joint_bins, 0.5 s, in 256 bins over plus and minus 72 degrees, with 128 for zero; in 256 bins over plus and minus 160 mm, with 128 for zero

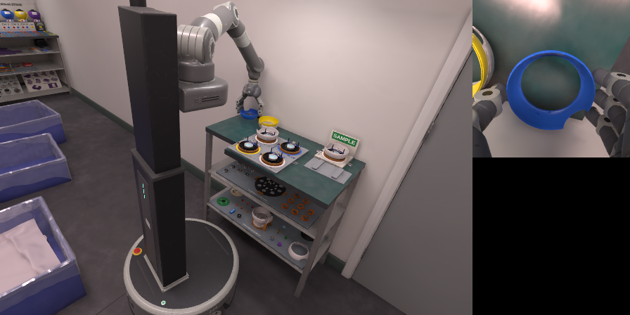R joints -42 74 -22 66 16 53 -117, 648 333 58, 0 0 -100, -45 90 0, 113, tips 0 -70 176, 30 61 178, 0 67 178, -30 62 178. Torso joints 929. Base. Camera -406 -824 674, 55 65 -53, 79 -60 9

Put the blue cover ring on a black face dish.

139 106 131 161 128 115 101 162 128 129 128 128 127 128 128 126 128 128 127 128 128 128 128 128
